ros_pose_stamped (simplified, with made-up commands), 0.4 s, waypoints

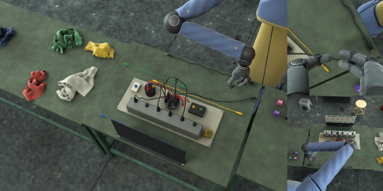R 478 -124 955, 15 4 -99, -79 60 -10, 18, tips 0 -21 159, 15 19 160, -15 19 160. Base. Camera 1504 -37 2623, -36 -31 -88, -50 86 -9
pose: {position: {x: 0.4782, y: -0.1240, z: 0.9555}, orientation: {x: -0.446, y: 0.892, z: -0.017, w: 0.074}}
gripper: {position: 0.0176}
thumb: {thumb_x: 0.0000, thumb_y: -0.0209, thumb_z: 0.1589}
index: {index_x: 0.0152, index_y: 0.0190, index_z: 0.1604}
middle: {middle_x: -0.0152, middle_y: 0.0195, middle_z: 0.1603}
base: {forward: 0.0000, left: 0.0000, turn_left: 0.000}

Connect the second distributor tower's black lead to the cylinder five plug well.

pose: {position: {x: 0.4703, y: -0.0707, z: 0.9455}, orientation: {x: -0.698, y: 0.716, z: -0.005, w: 0.022}}
gripper: {position: 0.0184}
thumb: {thumb_x: 0.0000, thumb_y: -0.0210, thumb_z: 0.1593}
index: {index_x: 0.0152, index_y: 0.0196, index_z: 0.1604}
middle: {middle_x: -0.0152, middle_y: 0.0192, middle_z: 0.1597}
base: {forward: 0.0003, left: 0.0000, turn_left: 0.000}
